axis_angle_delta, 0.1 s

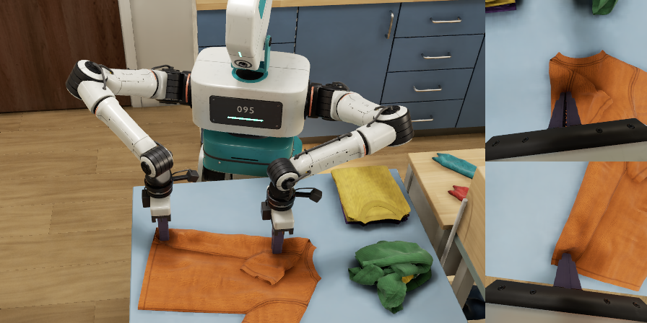R 460 -170 838, 0 0 -100, 97 26 0, 0. L 455 129 838, 0 0 -100, 97 26 0, 3. Base. Camera 1490 167 2037, -75 -10 -66, -14 99 2

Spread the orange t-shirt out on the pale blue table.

right position: 0.0 0.0 0.0; rotation: -0.26 0.93 -0.27 0.1; gripper: 0.0
left position: -0.4 -0.1 0.0; gripper: 0.7
